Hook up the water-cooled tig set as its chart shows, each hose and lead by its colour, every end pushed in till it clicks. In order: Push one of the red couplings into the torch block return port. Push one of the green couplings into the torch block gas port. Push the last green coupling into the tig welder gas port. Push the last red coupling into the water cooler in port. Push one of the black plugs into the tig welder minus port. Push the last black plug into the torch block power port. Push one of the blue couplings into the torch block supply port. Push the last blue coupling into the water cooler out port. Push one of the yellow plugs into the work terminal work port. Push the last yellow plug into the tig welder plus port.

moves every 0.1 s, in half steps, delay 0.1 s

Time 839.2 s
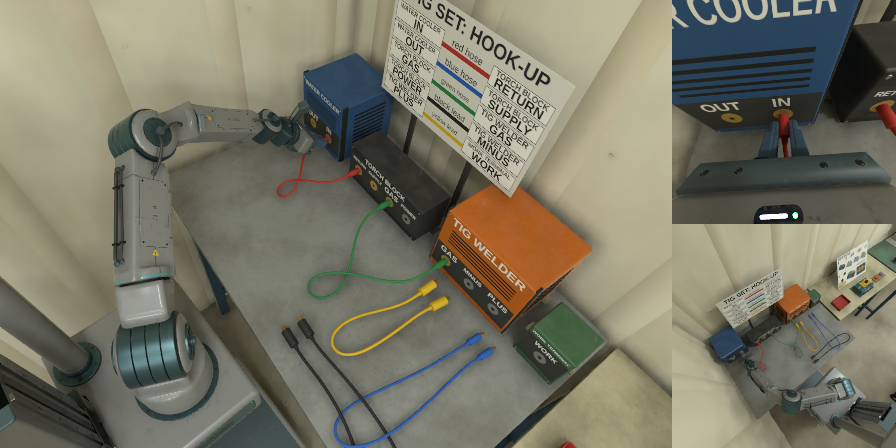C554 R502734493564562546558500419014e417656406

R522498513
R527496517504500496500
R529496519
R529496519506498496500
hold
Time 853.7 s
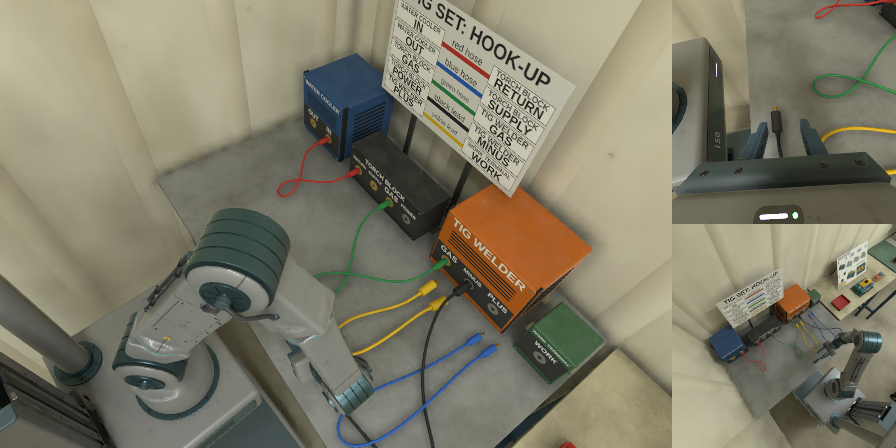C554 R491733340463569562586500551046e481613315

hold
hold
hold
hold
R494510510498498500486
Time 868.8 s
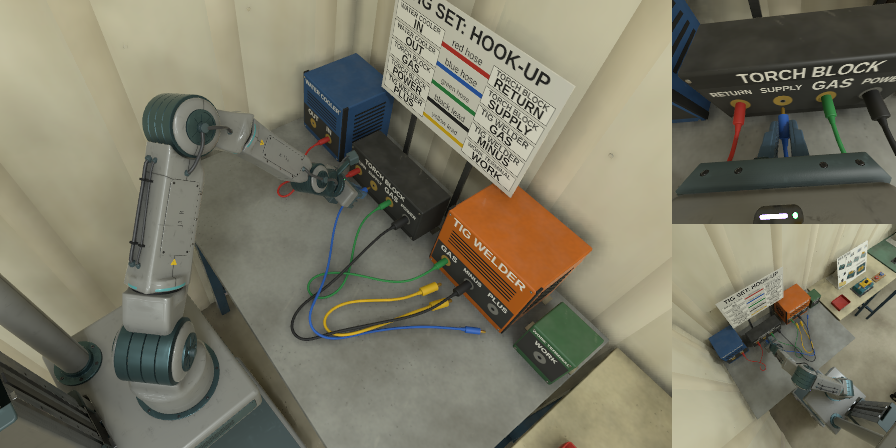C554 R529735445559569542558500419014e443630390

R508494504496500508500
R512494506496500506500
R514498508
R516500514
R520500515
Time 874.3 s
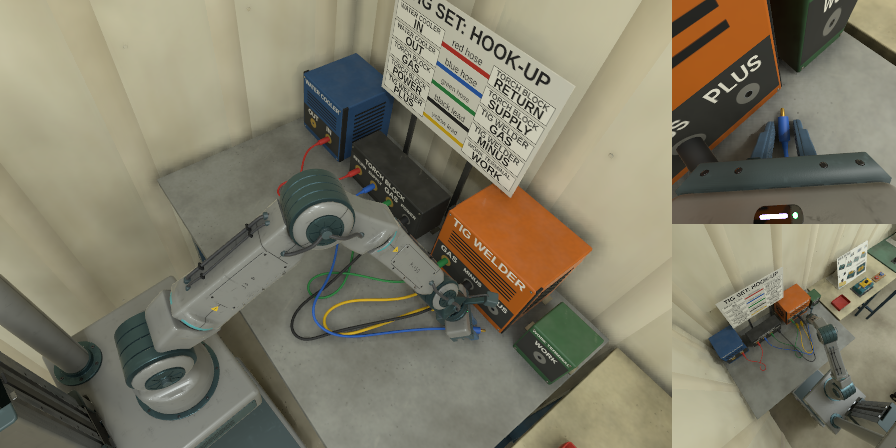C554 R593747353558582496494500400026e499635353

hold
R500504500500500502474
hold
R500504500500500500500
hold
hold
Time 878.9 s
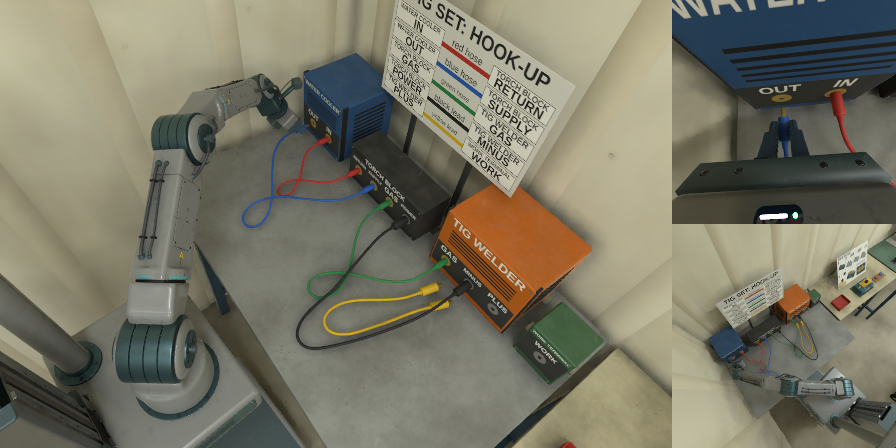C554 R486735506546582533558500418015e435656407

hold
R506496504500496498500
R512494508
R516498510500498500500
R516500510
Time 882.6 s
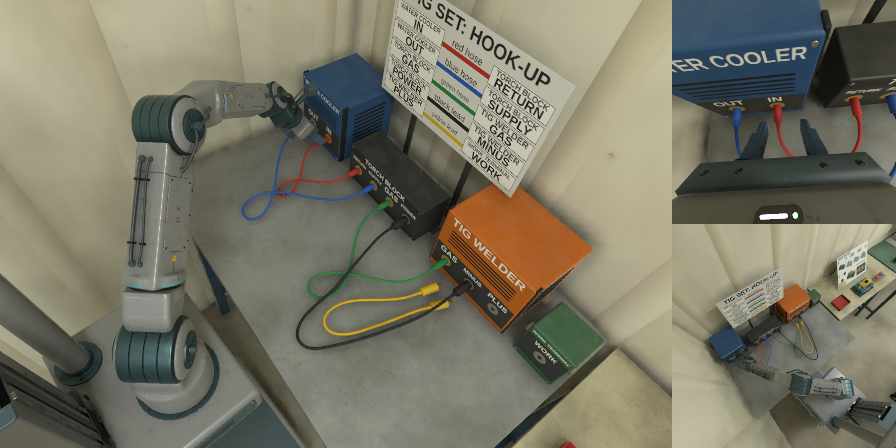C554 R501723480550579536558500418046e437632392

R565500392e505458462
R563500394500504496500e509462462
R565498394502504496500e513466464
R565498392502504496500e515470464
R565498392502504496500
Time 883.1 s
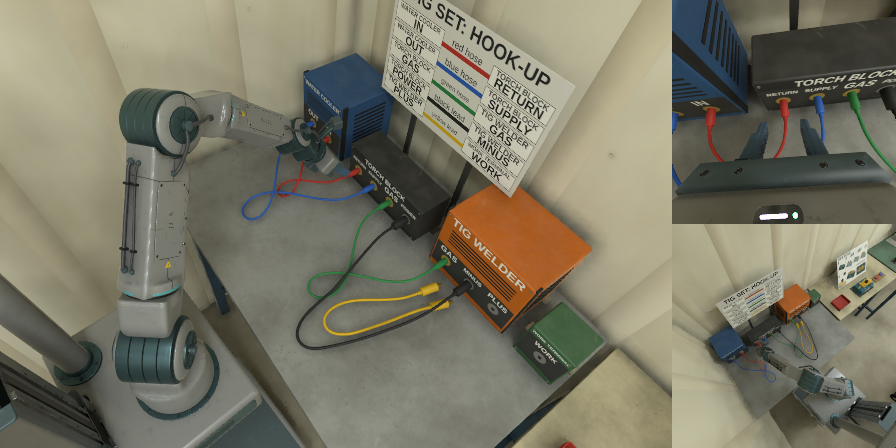C554 R519722448554576535555500416046e439622381

R565500394502504496500
R565500394502502496500
R565498394502502496500
R565498392502504496500
R565500394502504496500
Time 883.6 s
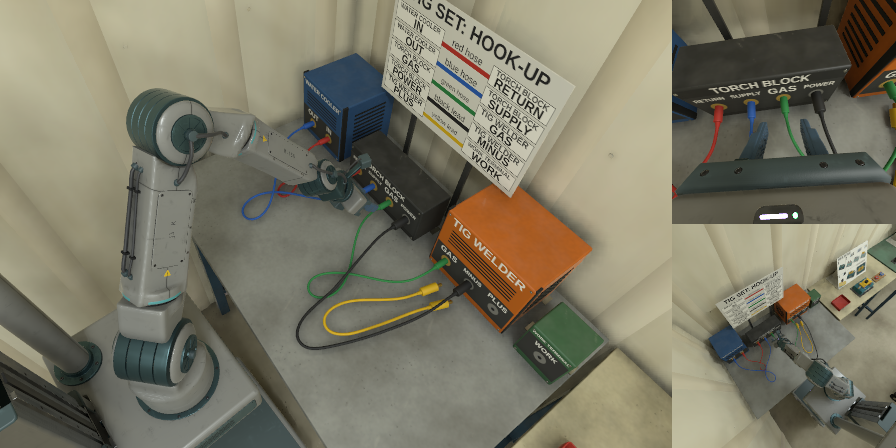C554 R537722419558573536552500415046e447616373

R565498394502504496500
R565498394504504496500e551488460
R563500392504502496500
R565502392502502496500
R563508394502504496500
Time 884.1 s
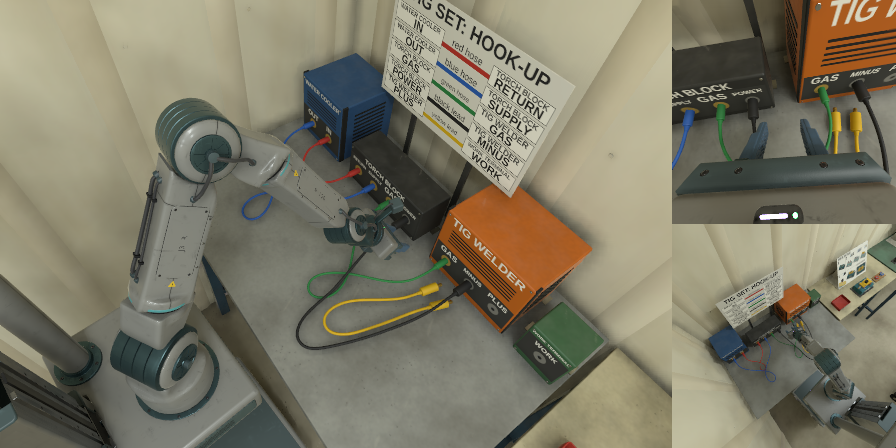C554 R554722390562570536550500414046e460614363

R555520404
R548532419502504498500
R534534441
R519530465
R508516484
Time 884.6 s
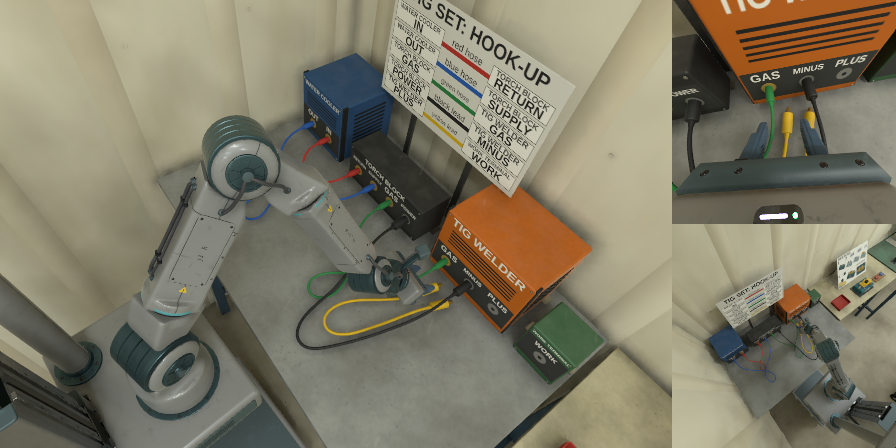C554 R563730374563569535548500413046e473619362

R502506494
hold
hold
R500506500500504498485
R502512498500506498500
R506518502
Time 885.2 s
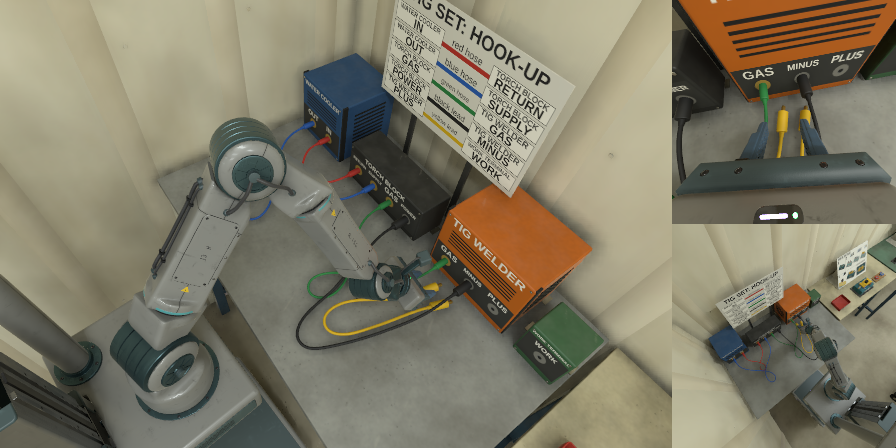C554 R563731374565568534546500411031e474621364

R512524502
R516528506
R514532510
R512530516
R511526518
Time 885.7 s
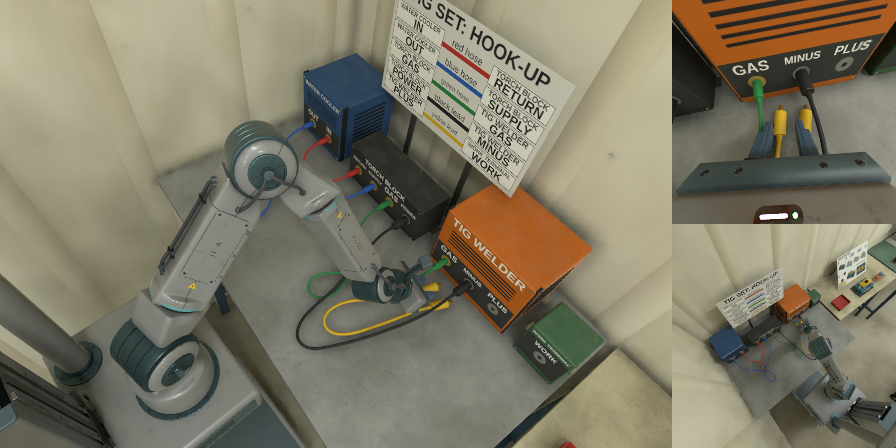C554 R567739376565568533546500411031e479628369

R510524516
R510524512
R510522508
R508518506
R506514504
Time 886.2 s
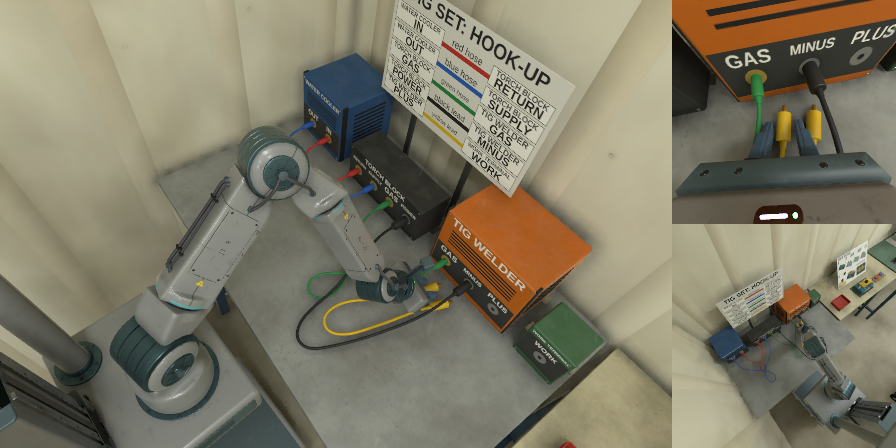C554 R569744379565568534546500411030e482633373

R504510502
hold
R502502500
R500500500500500500469
hold
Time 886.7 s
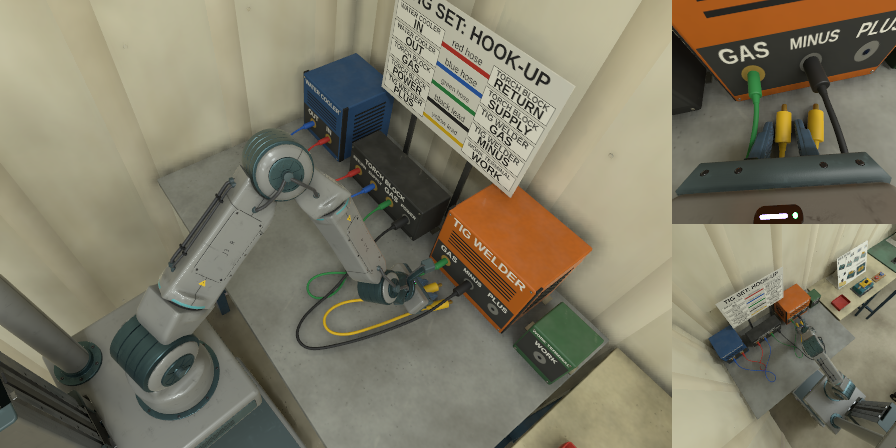C554 R570746379565568534546500411027e483635374

hold
hold
hold
hold
R488486492
R473468481
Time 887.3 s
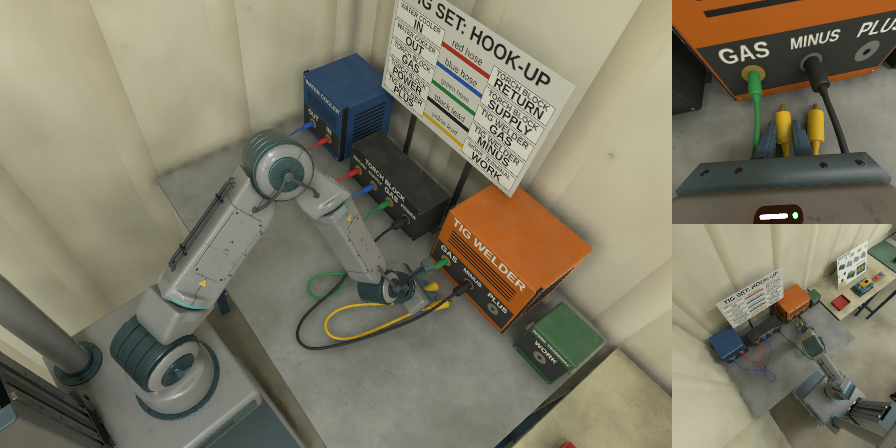C554 R569745378565568534546500411021e482633374

R455446467
R445432454
R442428434500498502500
R449432415498496502500
R467446397498496504500
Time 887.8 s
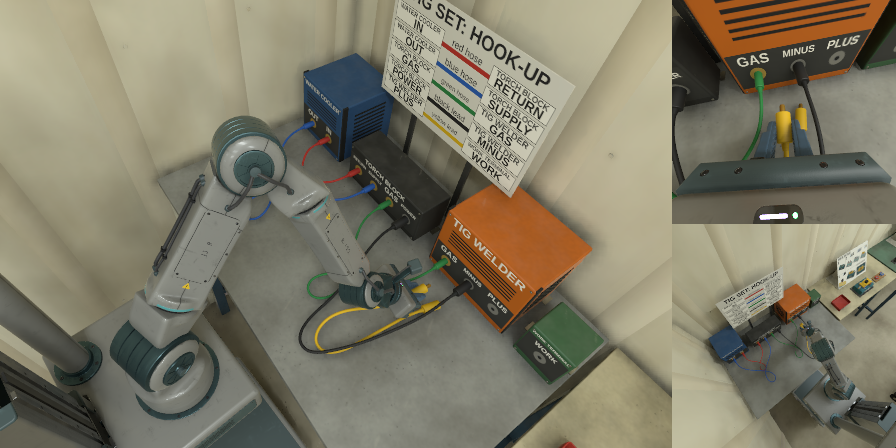C554 R557730366564568534547500412021e470616359

R485462386498494504500
R502478378498494506500
R512490376496494506500
R528494379496494506500
R545496389496494504500
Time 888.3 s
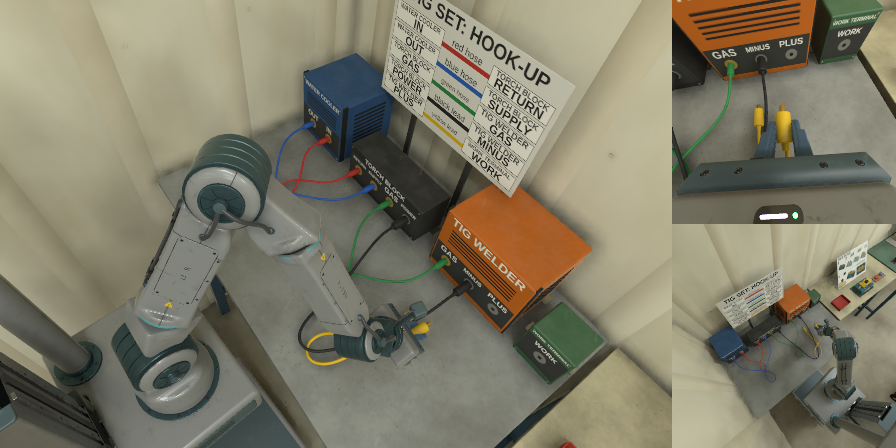C554 R556722332559572536552500414021e475612340

R573500414498494504500
R598502441498496502500
R615504473498496500500
R622506496500496500500
R622508510500496500500
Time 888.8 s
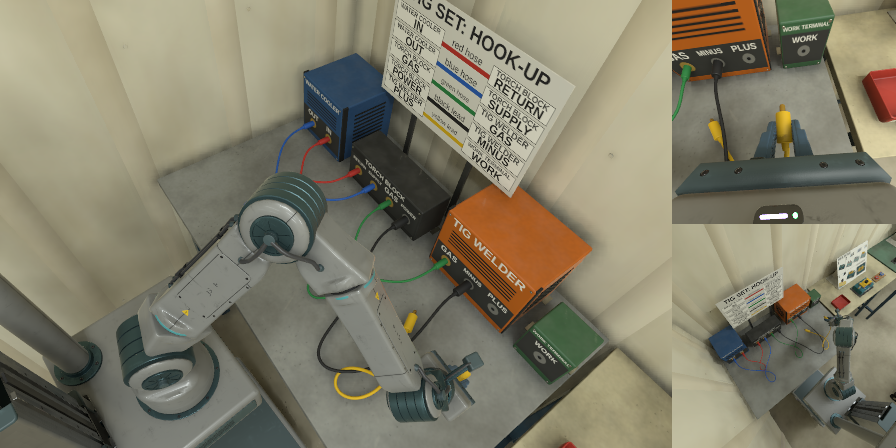C554 R582723319556574537556500417021e495625337

R616512515
R600518515500498498500
R583524518
R563538520e542560507
R549548525
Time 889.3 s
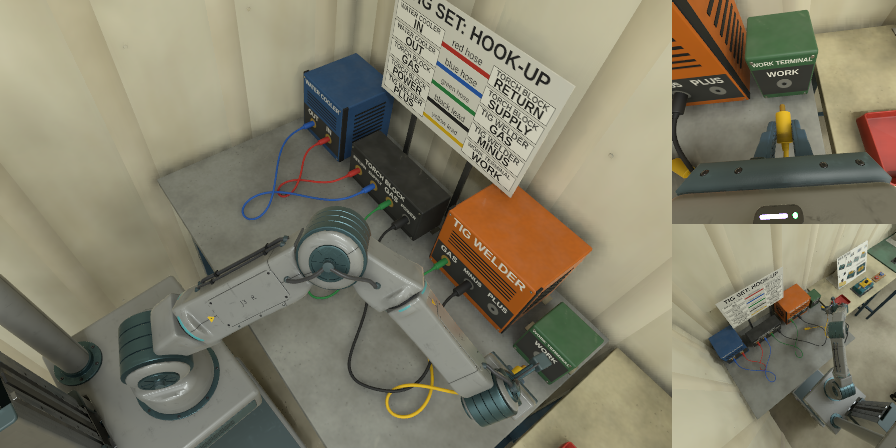C554 R606729322555574539558500418021e509641338

R537540525500500498500
R527520519
R512508512
hold
hold
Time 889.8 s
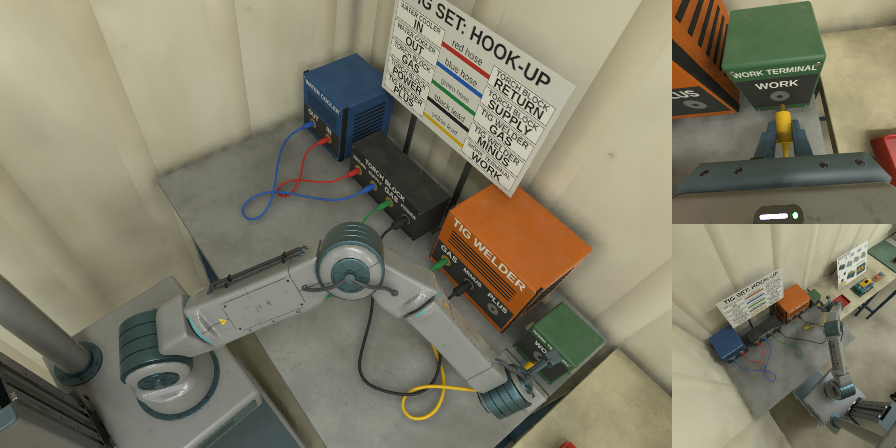C554 R612735326555574538558500418021e513648339

R500498500500498500500
hold
hold
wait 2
R504500504
R510500510502502500500
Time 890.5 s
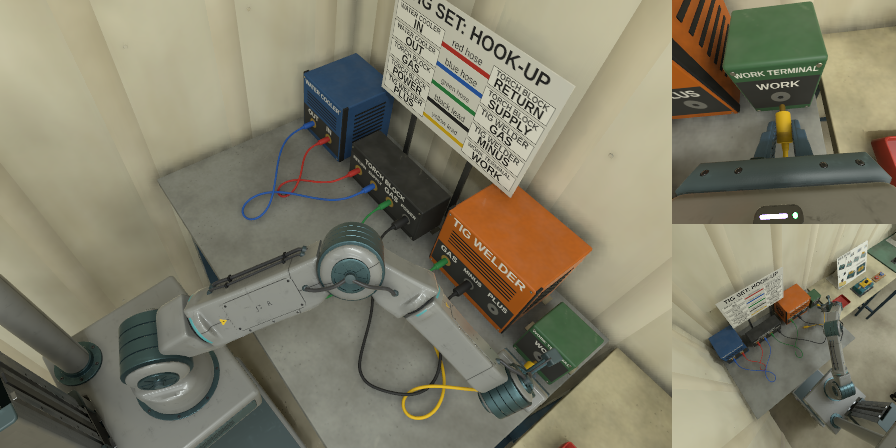C554 R612735327555574539558500419021e513648339

R514500514
R514498514500500500500
R516498514
R520498513
R522500515
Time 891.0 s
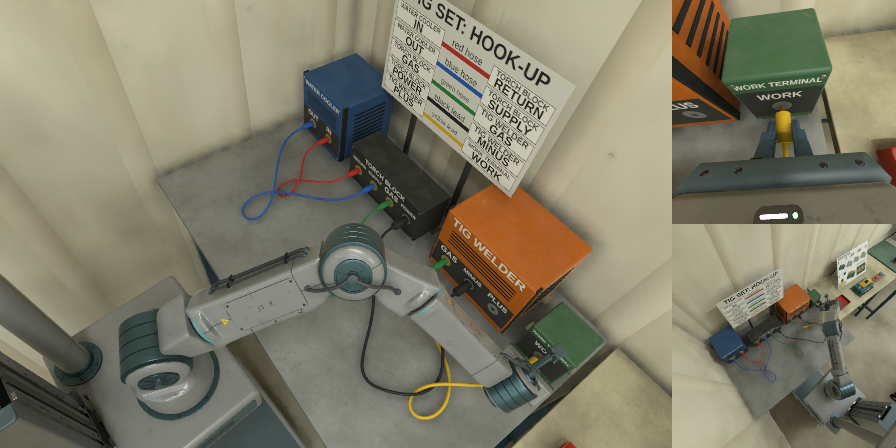C554 R616735330554574539558500418021e514651340

R522500515
R520500513
hold
R508500504
R502500500
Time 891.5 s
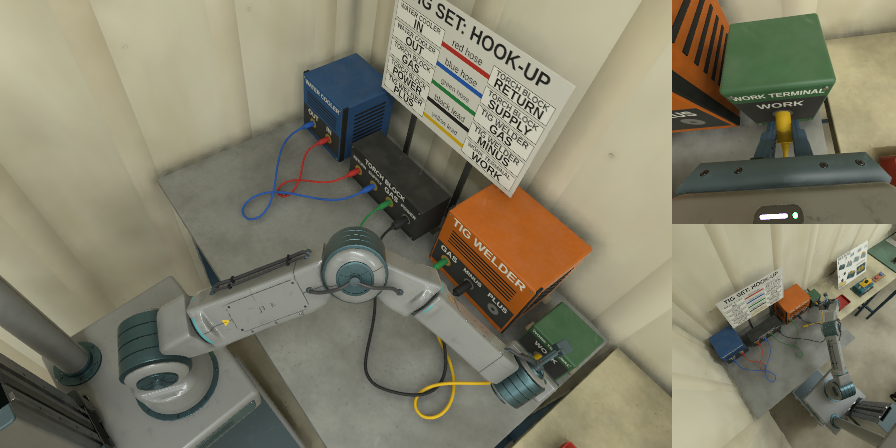C554 R618735331554575539558501419021e515652340

R500500498
hold
hold
hold
R502500500500500500525
hold
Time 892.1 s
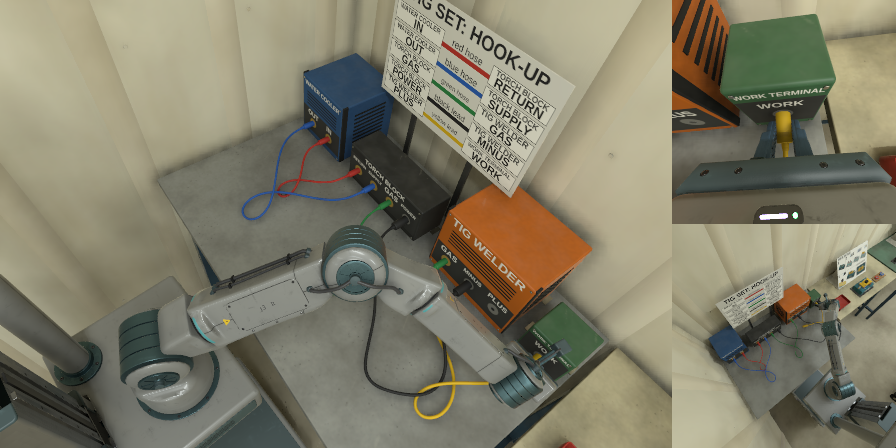C554 R618735331555574539558500418024e515652340

hold
hold
R498496498
R490482496
R480466493500496500500
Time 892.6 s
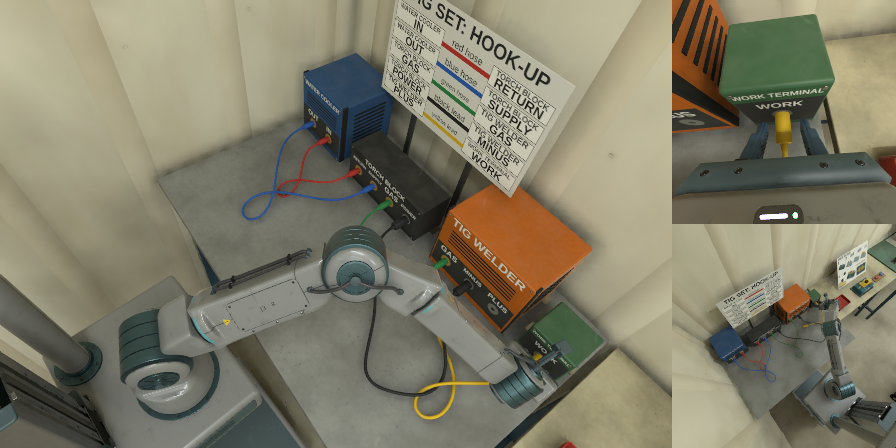C554 R618735331555574539558500418046e514650340

R456450497500484500500
R434442506500472500500
R423454524500462500500
R419474538498454502500
R419492546498450502500
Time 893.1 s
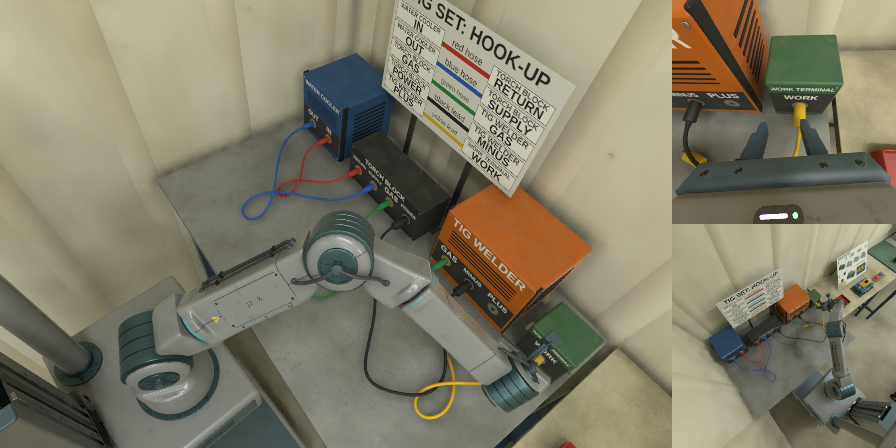C554 R601723334543574551577500436046e506638339

R419498548498450502500
R419500550500452502500
R421502550498452502500
R419506548498450502500
R415514549498452502500e489492518
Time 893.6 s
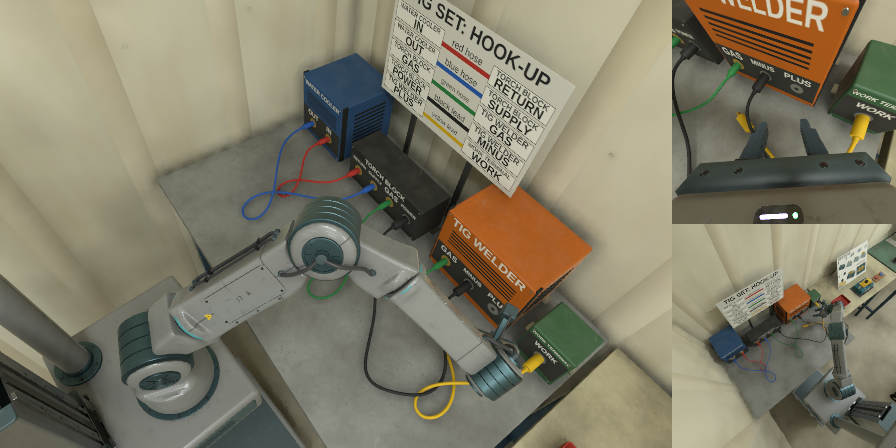C554 R580723347516576563597499476046e502633340

R419526544500458502500e491496522
R427534538500464502500
R447534526500476502500
R468526515500488500500
R486514506
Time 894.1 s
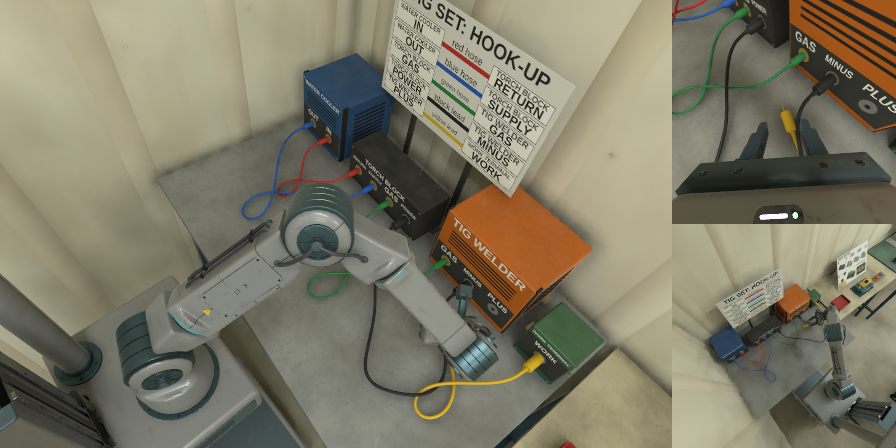C554 R564730356499576565600500502046e500632344

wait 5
R500500498
hold
hold
hold
R496508510498494500488
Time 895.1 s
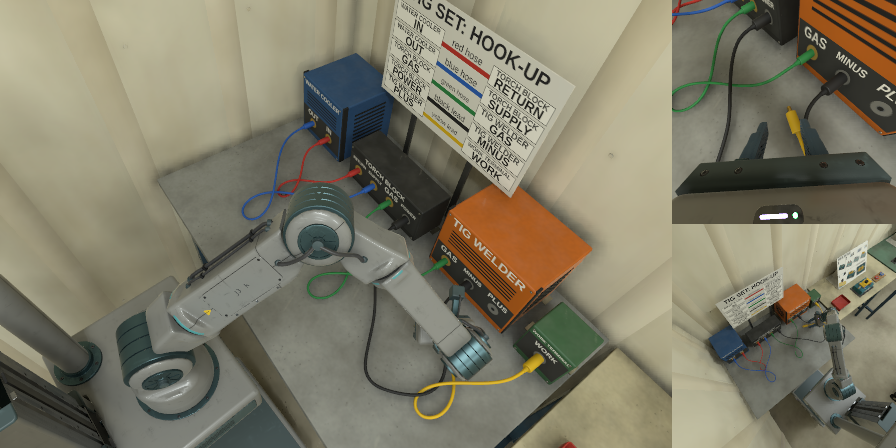C554 R563731356499576565600500502046e500632344

R493518518498492500500
R495526522498494500500
R499530518
R502528514
R506524512
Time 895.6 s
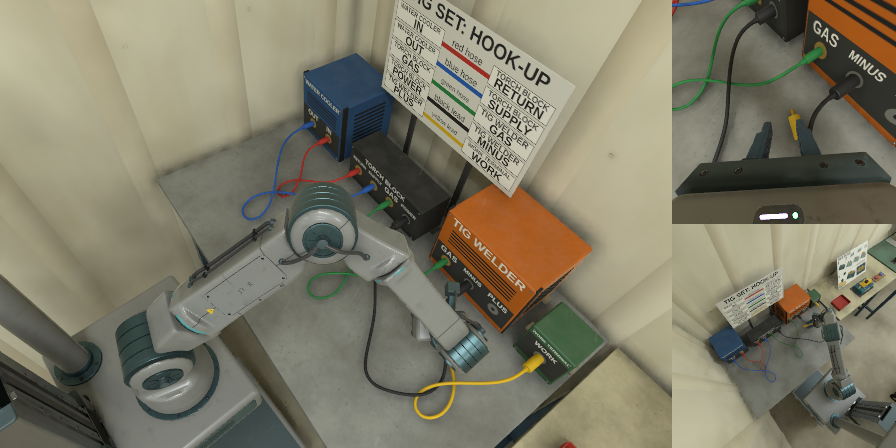C554 R563737360496577564600500507034e502636347

R514516510
R522508507
R522504503
R518508503
R510516504
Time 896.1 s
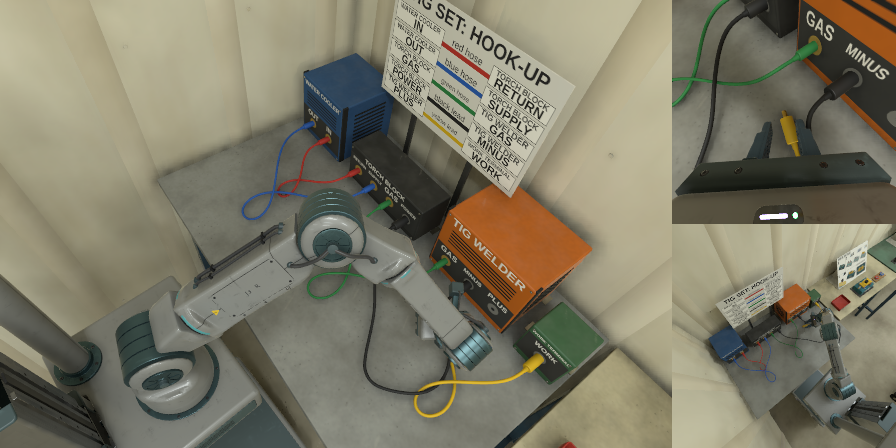C554 R567740361496577563600500506033e505640347

R504522504502500500500
R502524504
R500522502
R500516500
R500512500
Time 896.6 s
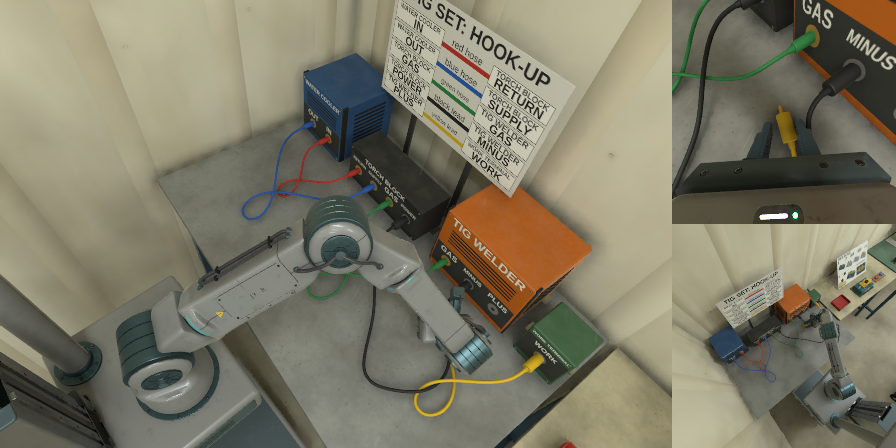C554 R568745362496577564600500507033e508643347

R500508500
hold
hold
R500504498498500500467
hold
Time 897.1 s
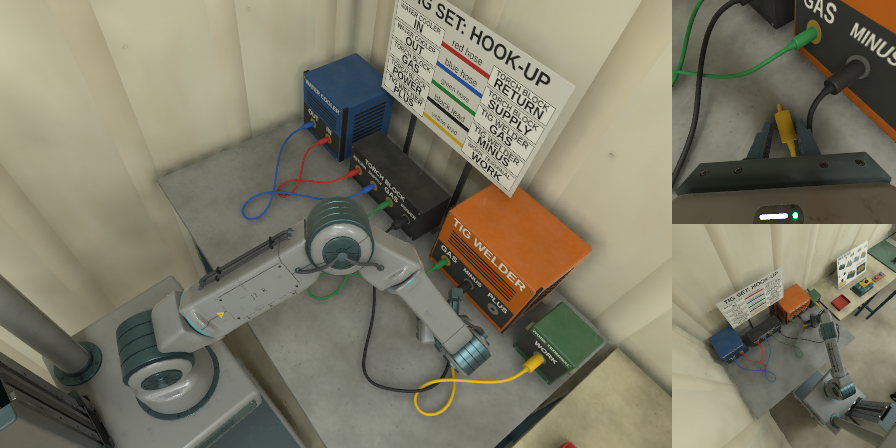C554 R568746362496577564600500507024e508644347

R500502498500500502500
hold
R500502500
hold
hold
R492484498500504500500
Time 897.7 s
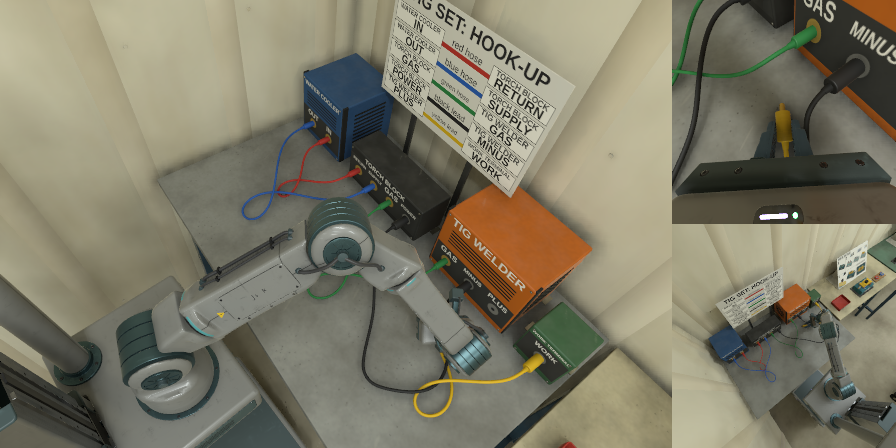C554 R568746362496577564600500507021e508644347

R484460494500508500500
R478426489500512500500
R476404487500516500500e438426498
R477388483498520500500e426420494
R481380481498524500500e420422488
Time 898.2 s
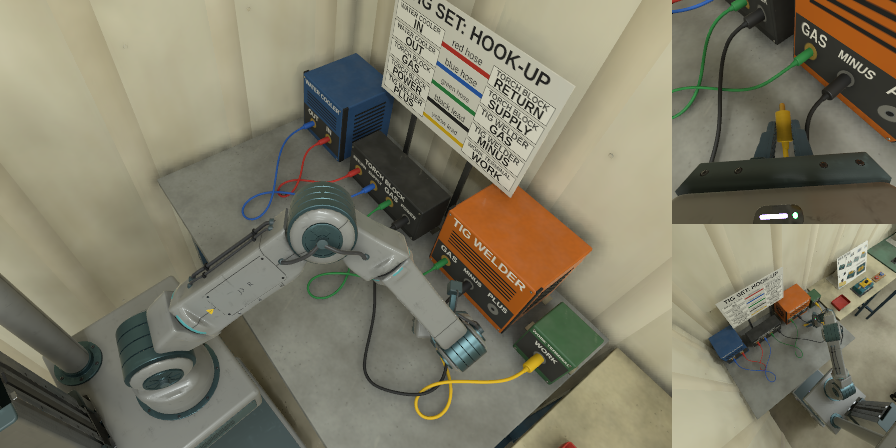C554 R563730359503577564600500496021e495628346

R491376476500526500500
R499376474500528500500
R503376474500528502500
R503376476500530500500
R505378474500532500500
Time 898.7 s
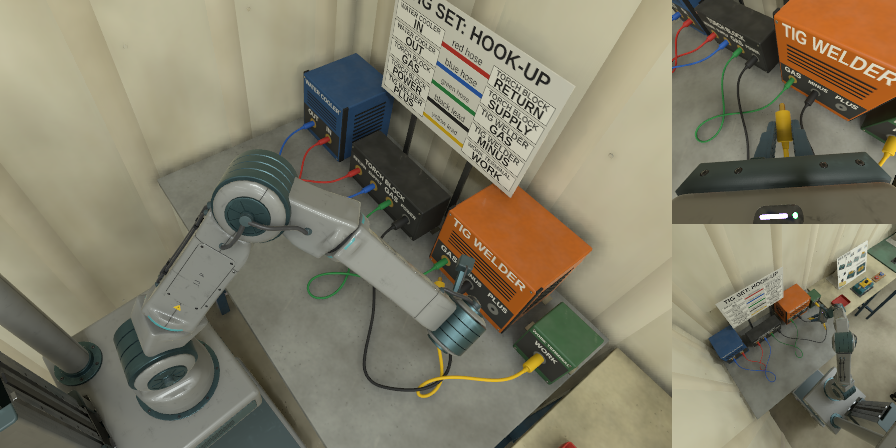C554 R562696353519577561596500471021e474611340

R511390472498536500500
R527448477498540500500
R544518485500540500500
R550578495500534500500
R550606501500528500500e557534542
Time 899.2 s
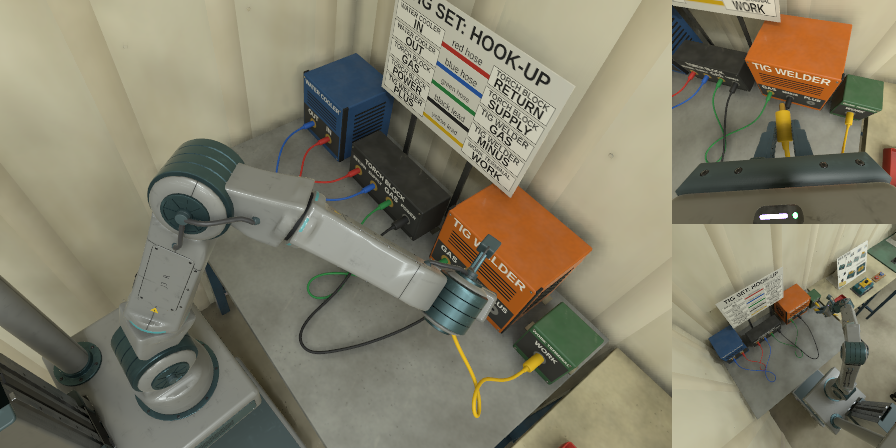C554 R570686347539577551579500439021e468608339

R544620503500524500500
R544622505498522500500
R542616503498520500500
R538606505500518498500
R534594507500516498500
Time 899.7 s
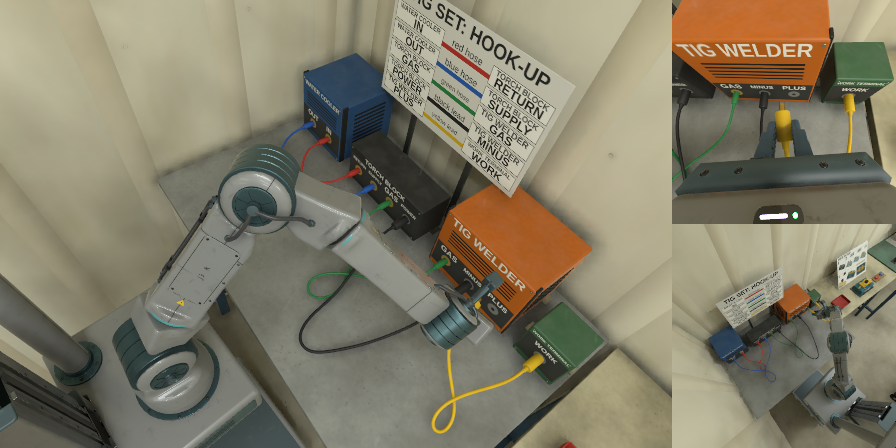C554 R581716348548577542566500425021e486621348

R532584511500514500500
R533574517500510500500
R533566521500508500500e539550527
R529546521500506500500
R523524519
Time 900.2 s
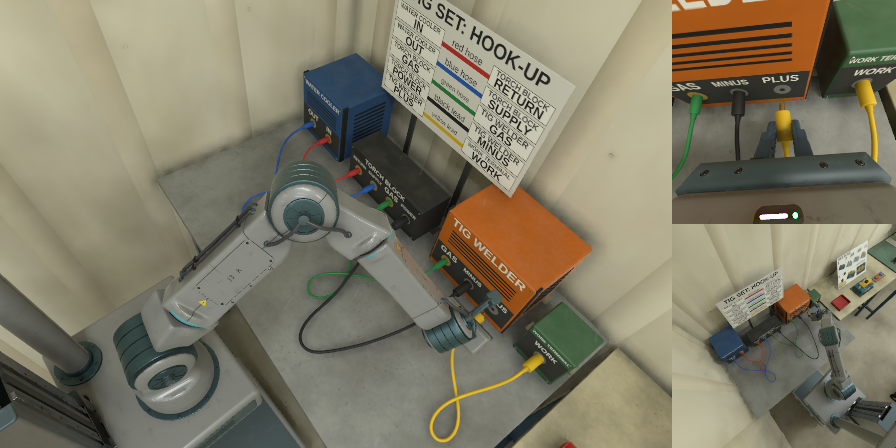C554 R589734352551577538559500419021e497633354

R514508510
hold
R500500500
hold
hold
hold
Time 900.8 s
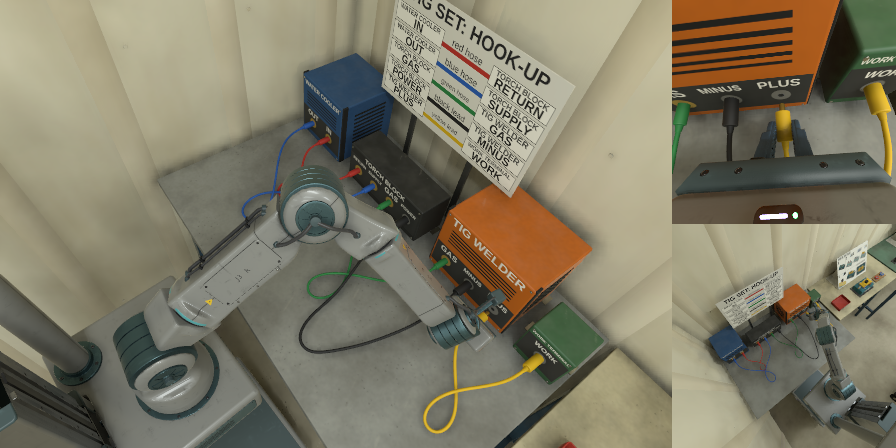C554 R592736354552577538558500419021e498635355

R504496504498502502500
R508494510496504504500
R512496512
R514500512498502500500
R516500512
